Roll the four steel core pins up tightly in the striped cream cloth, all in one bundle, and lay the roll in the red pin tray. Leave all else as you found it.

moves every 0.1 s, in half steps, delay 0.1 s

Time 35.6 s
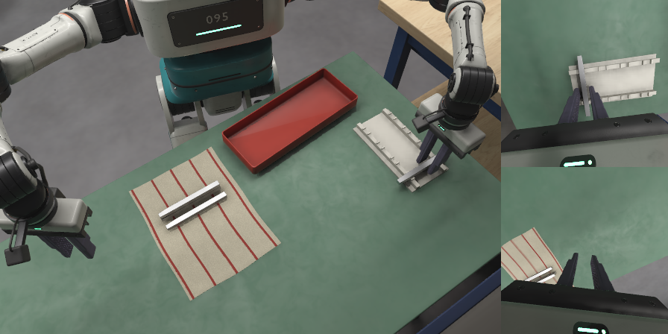C558 R410695328500600500400500507032e370644389 L587721386499600500447499585011e599660459

hold
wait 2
L498474499
L490446499
L457440491
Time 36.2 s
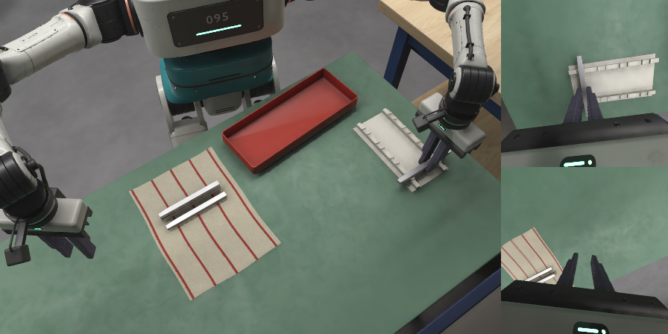C558 R410695327500600500400500507032e370644389 L586716386499600500447499585011e598659459

L421450485e485476466
L393470481e479476456
L379488479e474484446
L375498478e468486440
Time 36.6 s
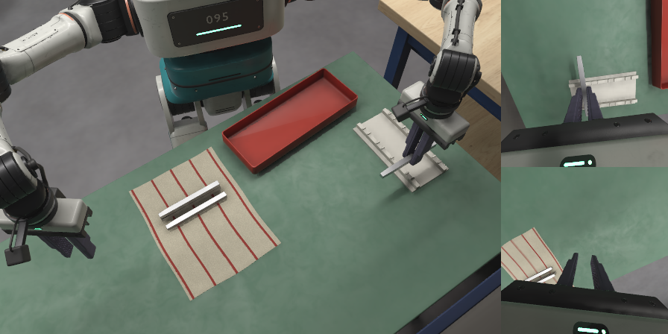C558 R410695328500600500400500507032e370644389 L565709382500600500447500585011e594654449

L375498478
L373498477
L373498477
L375498478e439486432
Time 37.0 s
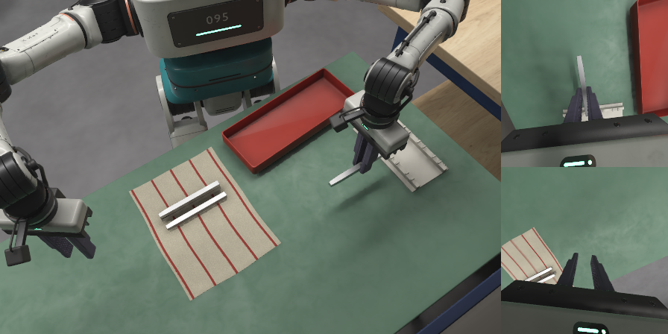C558 R410695328500600500400500507032e370644389 L540709377500600501447500585011e584652434

L375496478e432484434
L373496477e423488436
L373500477e416490440
L375498478
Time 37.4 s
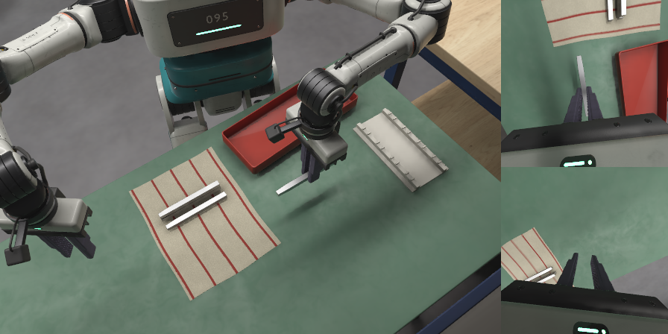C558 R410695328500600500400500507032e370644389 L509709372500600501447499585011e566649419

L375496478
L375498480
L373498477e389494465
L373498477e384492476
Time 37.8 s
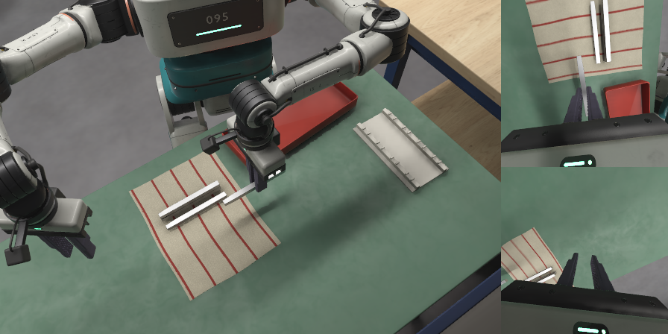C558 R410695327500600500400500507032e370644389 L482708367500600501447499585011e543648409

L379502479
L405524482
L437546488
L471550492
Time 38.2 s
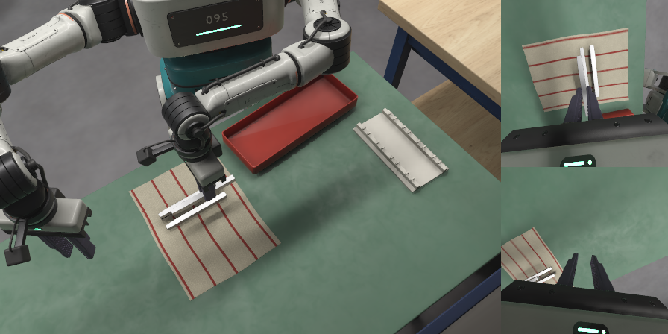C558 R409695328500600500400500507032e370644389 L461712364500600501447499585011e521651407

L493540496
L501532498
L502528499
L502518499
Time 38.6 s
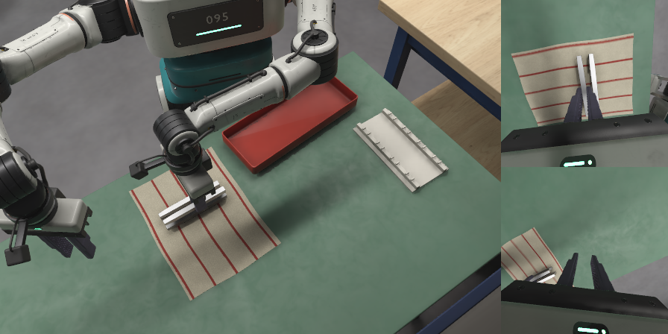C558 R410695328500600500400500507032e370644389 L459721363499600500447499585011e521656406

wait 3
L500500500500500500510
L500500500500500500506
hold
hold
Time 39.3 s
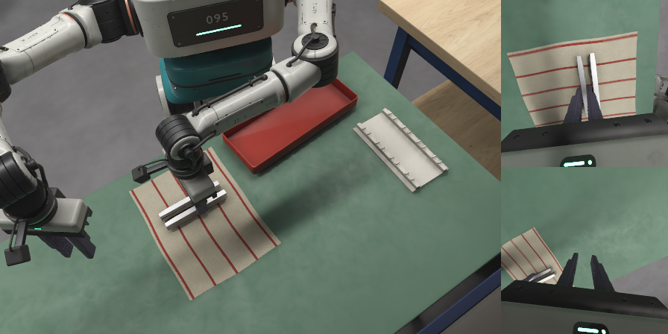C558 R410695328500600500400500507032e370644389 L459722363500600501447499585017e521656406

hold
hold
L500498500
L500486500
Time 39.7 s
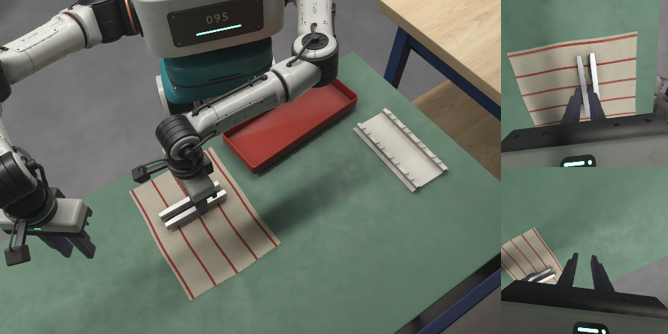C558 R410695328500600500400500507032e370644389 L459722363500600501447499585017e521656406

L500474500
L500480500
L500492500
hold
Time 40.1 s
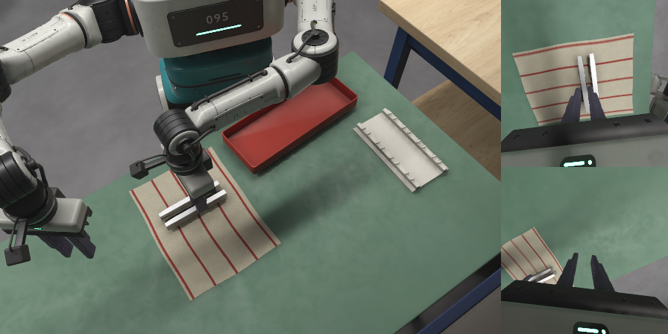C558 R410695328500600500400500507032e370644389 L459718363500600501447499585017e521654406

hold
L500500500500500500537
hold
hold
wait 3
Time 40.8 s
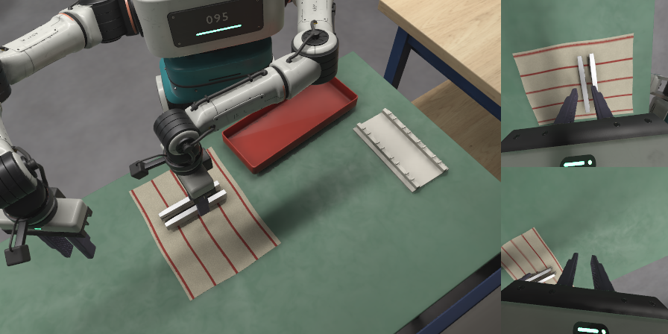C558 R410695328500600500400500507032e370644389 L459718363500600501447499585055e521654406

hold
hold
L494504507e498492501
L485510514
L485520514
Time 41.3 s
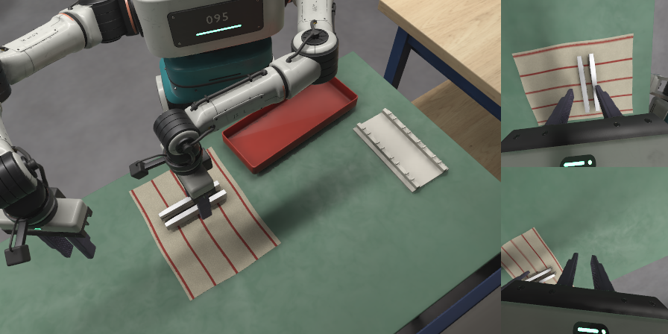C558 R410695328500600500400500507032e370644389 L458719364500600500447499585054e520653406

L491534508
L498532501
L500516500
hold
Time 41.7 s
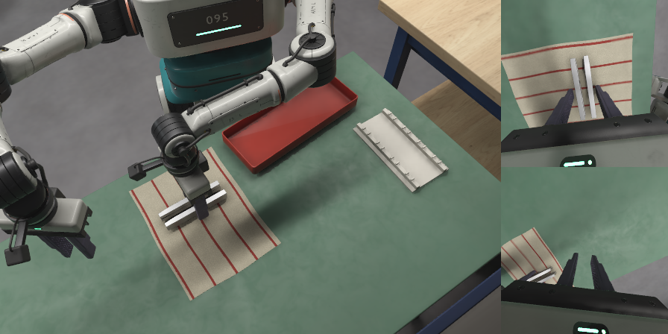C558 R410695327500600500400500507032e370644389 L457725365500600501447499585054e520656406

hold
L500500500500500500466
hold
hold
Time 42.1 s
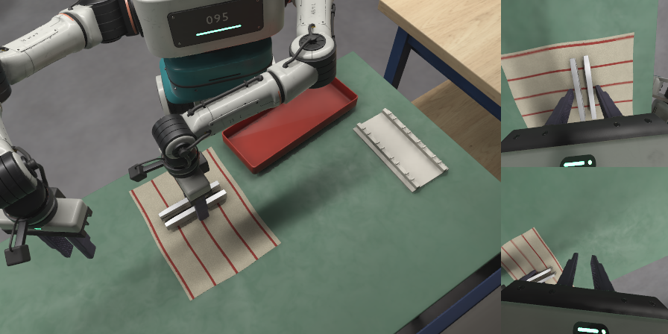C558 R410695328500600500400500507032e370644389 L457725365500600500447499585054e520656406

hold
hold
hold
hold
